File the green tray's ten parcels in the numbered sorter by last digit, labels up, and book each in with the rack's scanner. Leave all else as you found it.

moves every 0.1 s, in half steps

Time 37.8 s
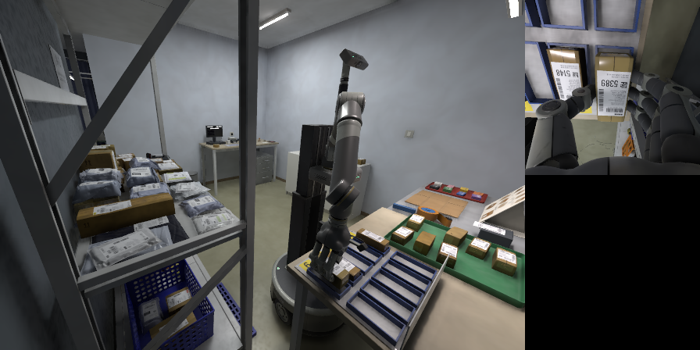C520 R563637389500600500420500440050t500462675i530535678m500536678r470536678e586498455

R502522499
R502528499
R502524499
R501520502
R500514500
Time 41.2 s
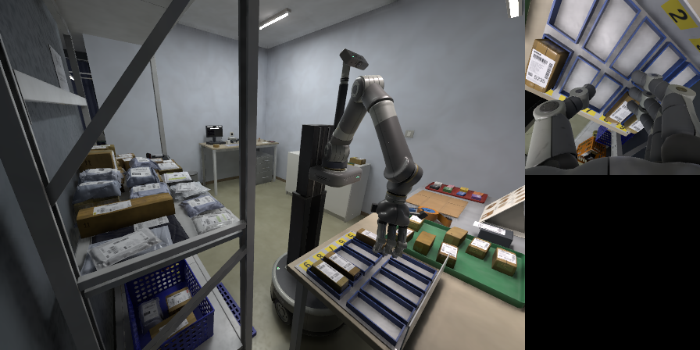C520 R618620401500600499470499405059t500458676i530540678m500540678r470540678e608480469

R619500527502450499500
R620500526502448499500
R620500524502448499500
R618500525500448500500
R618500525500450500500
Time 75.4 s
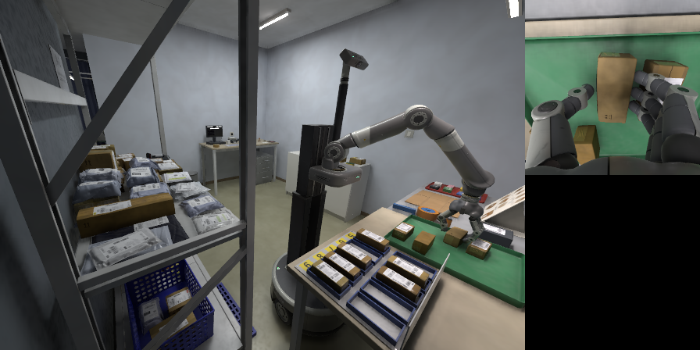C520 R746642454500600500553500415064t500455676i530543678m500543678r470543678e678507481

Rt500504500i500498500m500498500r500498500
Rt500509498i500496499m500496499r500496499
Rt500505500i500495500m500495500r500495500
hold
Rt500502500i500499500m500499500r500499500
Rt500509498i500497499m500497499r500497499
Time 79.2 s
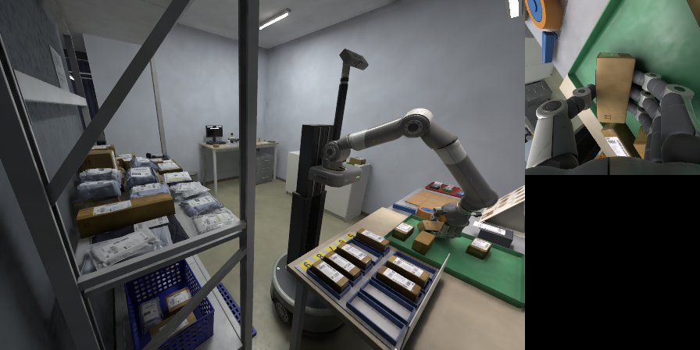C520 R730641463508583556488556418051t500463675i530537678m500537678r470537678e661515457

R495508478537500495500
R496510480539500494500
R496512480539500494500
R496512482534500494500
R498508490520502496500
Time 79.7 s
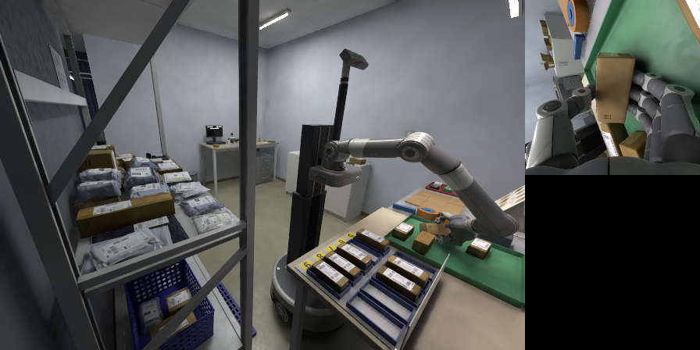C520 R729642458512558580492581442051t500463675i530537678m500537678r470537678e658539445

hold
hold
R498504501498498501500t500511498i500494499m500494499r500494499
R498502501495498502500t500504500i500498500m500498500r500498500
R498500501486500504500t500499500i500501500m500501500r500501500
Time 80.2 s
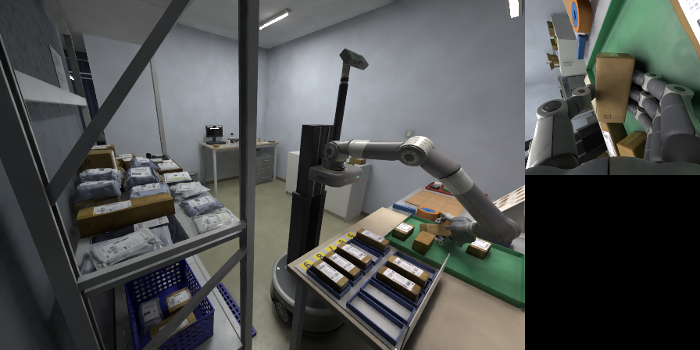C520 R729642458512557581492582444051t500462676i530537678m500537678r470537678e658540445

R498496501477500503500t500498500i500503500m500502500r500502500
R499492503471500504500t500498500i500504500m500504500r500504500
R501490506465500504500t500497500i500505500m500505500r500505500
R501488506461500506500t500488500i500510500m500511500r500511500
R501488506461500506500t500489500r500509500
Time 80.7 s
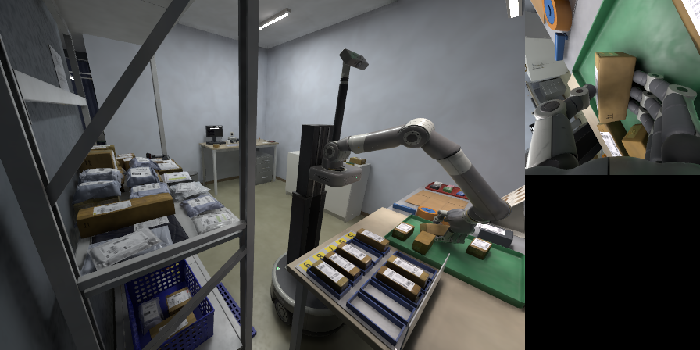C520 R729641458509578561488562423062t500457676i530543678m500543678r470543678e659520453

R501490506459498507500
R500492504459498507500m500502500
R502492505459500507500
R501494506459500507500
R500494504459500507500
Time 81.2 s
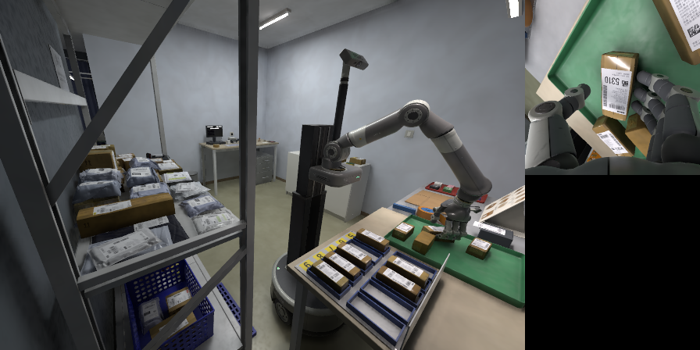C520 R729639459504596528486528405077t500449676i530549678m500549678r470549678e665501470

R502496504461500506500
R502496504466498506500
R502498504472498506500
R501498502484500503500
hold
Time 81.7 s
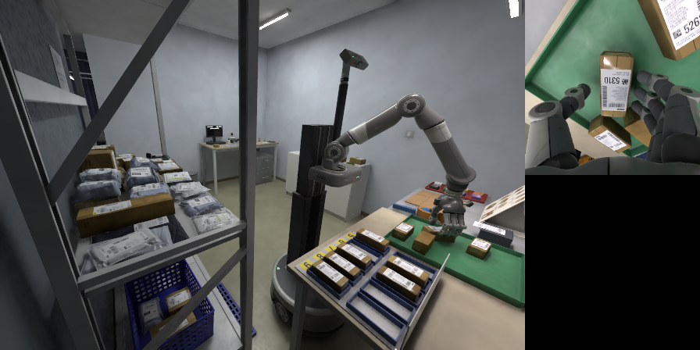C520 R729638459500600501486501401077t500449676i530549678m500549678r470549678e672494488

R499500498498500501500
hold
R500502500t500504500i500496500m500496500r500496500
R498508496i500498500m500498500r500498500
R497512493t500503500i500497500m500497500r500497500
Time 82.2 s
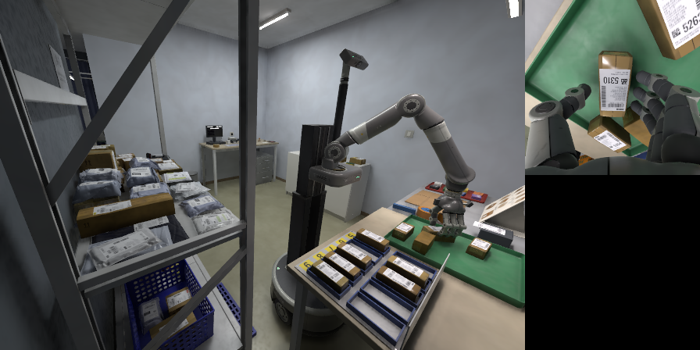C520 R729639459500600500485500401075t500450676i530548678m500548678r470548678e672494488

R498514495t500505500i500497500m500497500r500497500
R499514498t500510498i500494499m500494499r500494499
Rt500503500i500499500m500499500r500499500
Rt500498500
R498500501
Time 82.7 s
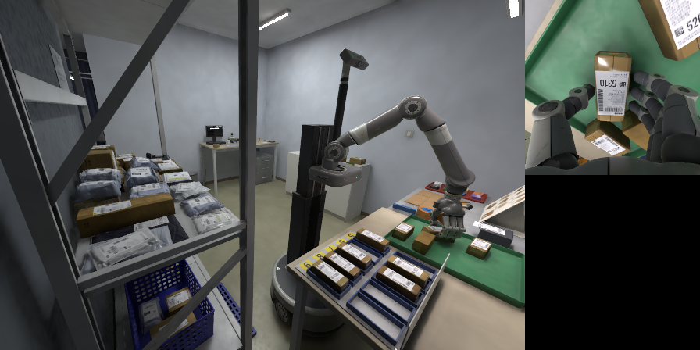C520 R729642458500600500485500401065t500456675i530544678m500544678r470544678e673496487

hold
Rt500505500i500496500m500496500r500496500
Rt500512500i500488500m500488500r500488500
Ri500488500m500488500r500488500
Rt500501500i500499500m500499500r500499500
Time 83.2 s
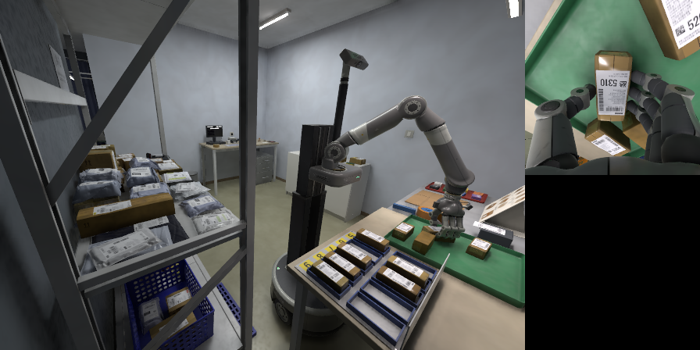C520 R729642458500600500485500401052t500461676i530537678m500537678r470537678e673496487

Rt500505499i500499499m500499499r500499499
Rt500511497i500497498m500497498r500497498
R500496500t500515496i500493498m500493498r500493498
R499480498e487488499
R497456497t500514497i500491499m500491499r500491499e477476503
R490428493e464458512
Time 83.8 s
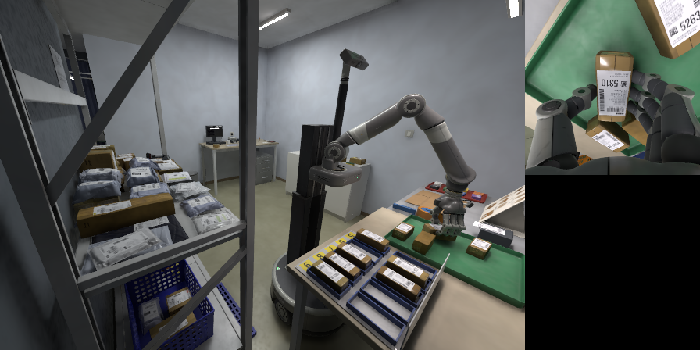C520 R728637458500600500485500401050t500463675i530537677m500537677r470537678e671493487

R482406488500496500500
R463402475500480500500
R446410462500460500500
R433432453501442502500
R427456449501430502500
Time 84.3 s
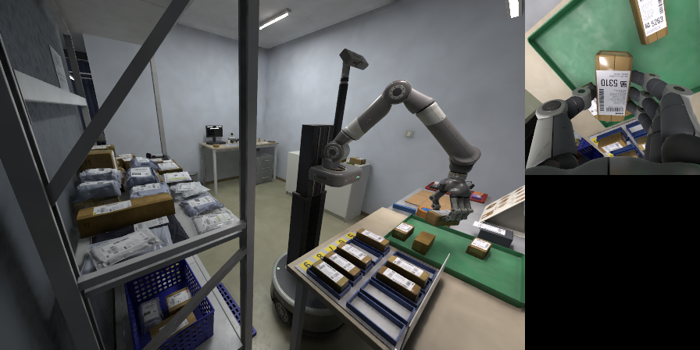C520 R717613450501600499514499401050t500463675i530536678m500536678r470536678e653479489

R428480451501428502500
R433492451501428502500
R436496454501426502500
R437498456501426502500
R438500457501426502500
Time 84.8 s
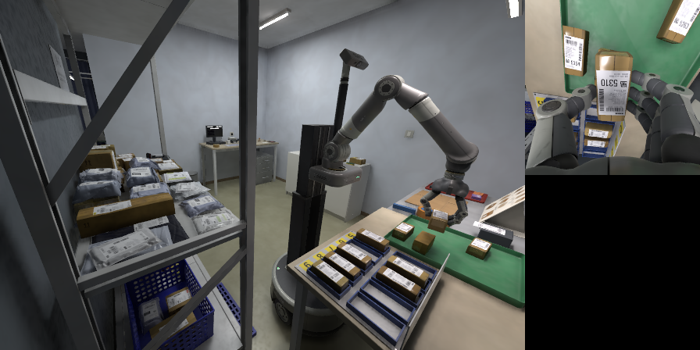C520 R700610438500600500571499429050t500463675i530536678m500536678r470536678e639476483

R438500459501428502500
R439500457500428500500
R439500455500426500500
R434500455501426502500
R432502454501428502500
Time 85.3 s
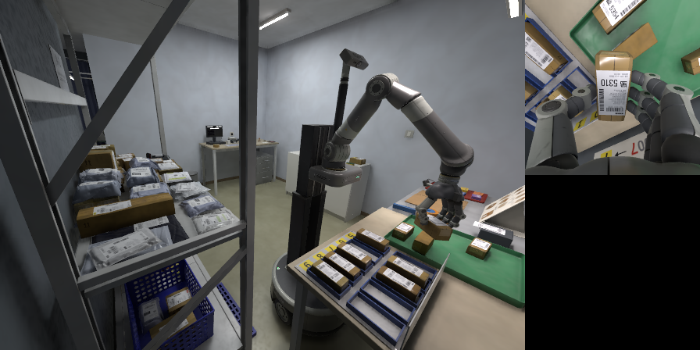C520 R681610424500600500600500501050t500463675i530536678m500536678r470536678e627477476

R427510449500428500500
R424520446500430500500
R424542446500440500500
R433564451500456500500
R452576466500476500500e472544447
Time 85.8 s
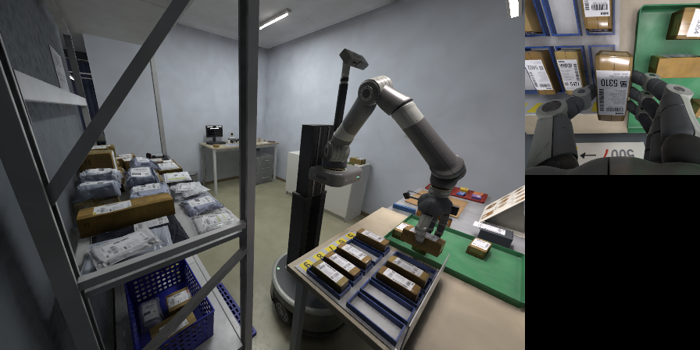C520 R660620410500600501582500557050t500463675i530536678m500536678r470536678e615483465

R472576482e489542455
R489558494
R497536499
R500516500
R500504500
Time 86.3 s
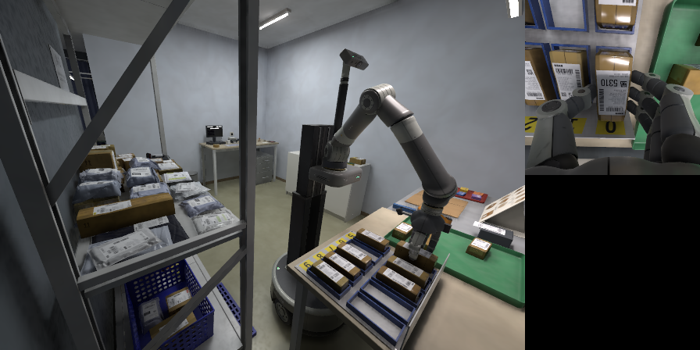C520 R657634407500600501580500559050t500463675i530536678m500536678r470536678e614491457

hold
hold
R502510499
R502522499
R502526499
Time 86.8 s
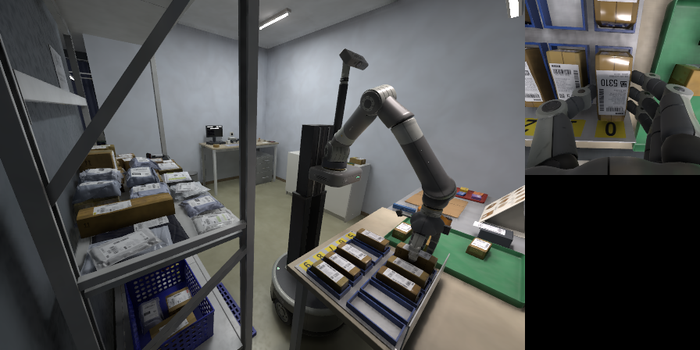C520 R657635407500600500580500559050t500463675i530536678m500536678r470536678e615492456

R500524500
R498520501
R500516500
hold
hold
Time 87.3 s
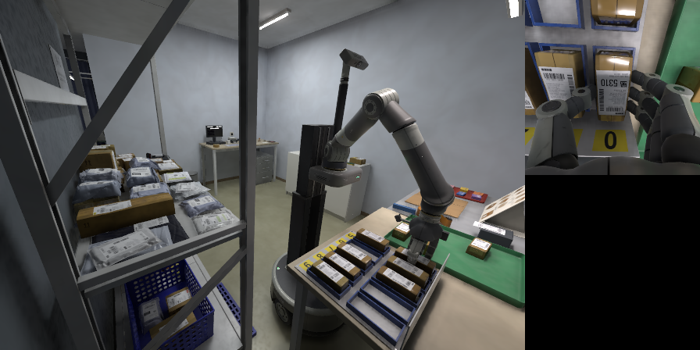C520 R657641407500600500580500559050t500463675i530536678m500536678r470536678e616495453

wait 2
R500500500t500511498i500494499m500494499r500494499
Rt500504500i500498500m500498500r500498500
Rt500499500i500501500m500501500r500501500
Rt500498500i500502500m500502500r500502500
Rt500497500i500504500m500504500r500504500
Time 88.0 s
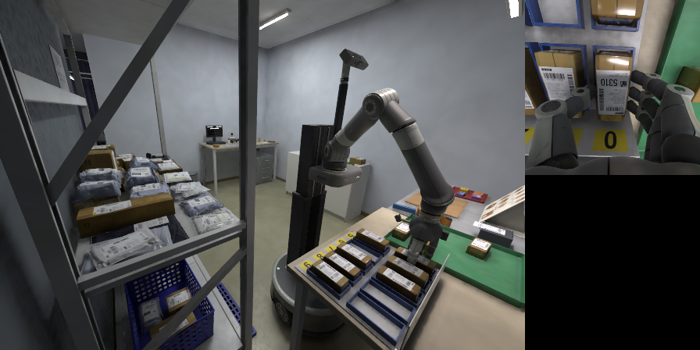C520 R657641407500600500580500559054t500461676i530537678m500537678r470537678e616495453

Rm500503500
Ri500502500r500502500
hold
R500498500
R503482503t500498499
R513462505
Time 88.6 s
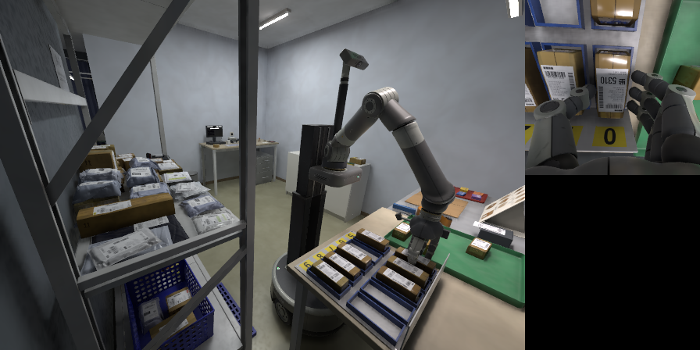C520 R657639407500600500580500559058t500459676i530540678m500540678r470540678e616494454

R541448513500508500500t500499500
R572446519500520500500
R598460525500536500500
R611478530500548500500
R617490532500558500500i500501500
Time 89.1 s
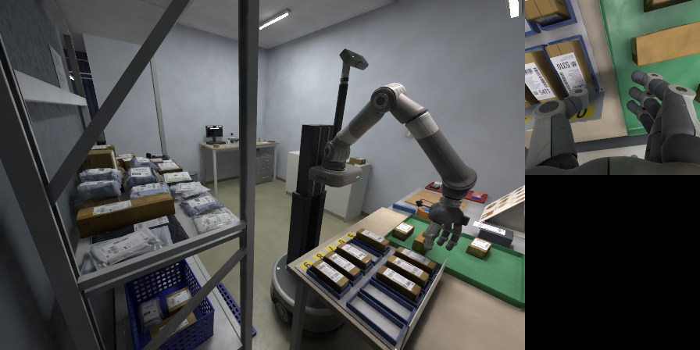C520 R681628414500600500595500531059t500458676i530540678m500540678r470540678e627489461

R619498533500564500500
R619500533500568500500
R617500534500572500500
R617500532500572500500
R617500532500572500500
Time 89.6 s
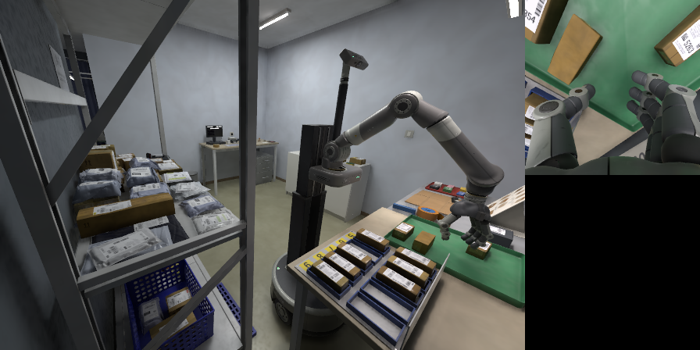C520 R715628423499600500593501464059t500458676i530540678m500540678r470540678e652494467

R617500532499568498500
R617500532497564499500
R615504533497558499500
R612508532499548498500
R596514525499534498500
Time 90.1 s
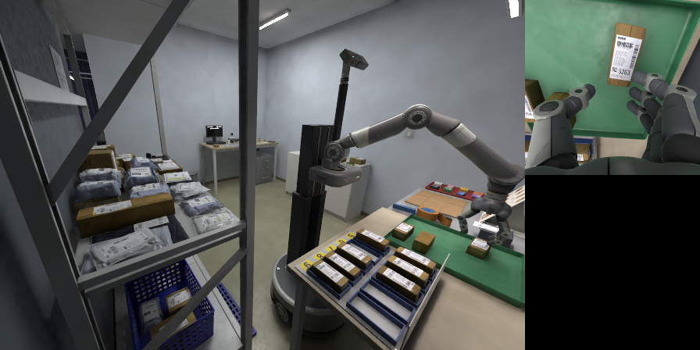C520 R747629432499600500560501420059t500458676i530540678m500540678r470540678e674506475

R576520519499522498500
R547524512499510498500
R525522507
R510514502
hold
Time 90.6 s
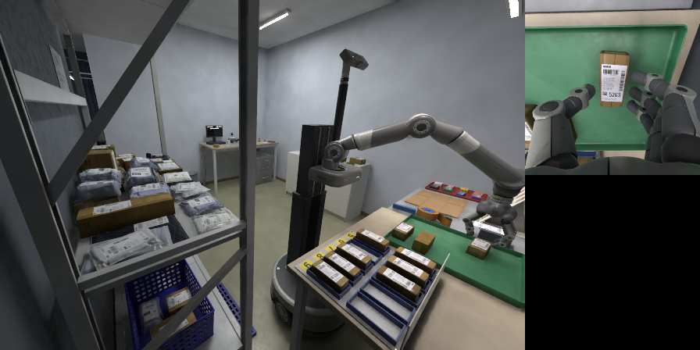C520 R756634434499600500554500416059t500458676i530540678m500540678r470540678e682516477

hold
hold
hold
R499514498t500496500i500504500m500505500r500505500
R498530496500502500500t500494500i500506500m500506500r500507500
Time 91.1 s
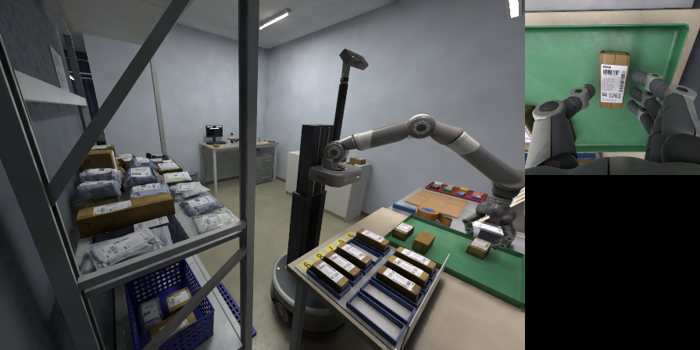C520 R756636434500600500554500416062t500456676i530542678m500542678r470542678e682516477

R499540498m500506500r500506500
R500540500
R500532500
R499520498
R500512500
